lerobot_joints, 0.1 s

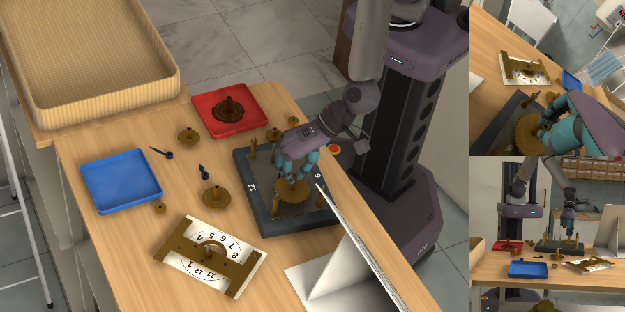R joints -14 40 15 100 -77 42 114, 585 145 97, 5 -4 -100, 87 -49 7, 4, tips 15 33 124, 24 53 125, 6 52 125, -10 43 56, -22 42 50. Torso joints 694. Camera 1488 802 1363, -50 -46 -74, -71 70 4
{"j1.pos": -14.5, "j2.pos": 39.9, "j3.pos": 14.7, "j4.pos": 99.9, "j5.pos": -76.6, "j6.pos": 42.4, "j7.pos": 113.9, "grip.pos": 4, "thumb_x.pos": 15.3, "thumb_y.pos": 33.4, "thumb_z.pos": 123.7, "index_x.pos": 23.8, "index_y.pos": 52.7, "index_z.pos": 124.7, "middle_x.pos": 6.2, "middle_y.pos": 51.8, "middle_z.pos": 125.2, "ring_x.pos": -10.0, "ring_y.pos": 43.1, "ring_z.pos": 55.9, "little_x.pos": -22.0, "little_y.pos": 41.9, "little_z.pos": 50.5, "t1.pos": 693.6}

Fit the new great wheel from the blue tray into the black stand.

{"j1.pos": -14.8, "j2.pos": 40.6, "j3.pos": 14.2, "j4.pos": 100.0, "j5.pos": -77.5, "j6.pos": 42.0, "j7.pos": 114.9, "grip.pos": 0, "thumb_x.pos": 16.8, "thumb_y.pos": 47.3, "thumb_z.pos": 118.9, "index_x.pos": 21.6, "index_y.pos": 46.1, "index_z.pos": 122.8, "middle_x.pos": 5.5, "middle_y.pos": 43.2, "middle_z.pos": 120.5, "ring_x.pos": -10.1, "ring_y.pos": 43.3, "ring_z.pos": 55.9, "little_x.pos": -21.6, "little_y.pos": 42.0, "little_z.pos": 50.4, "t1.pos": 693.7}
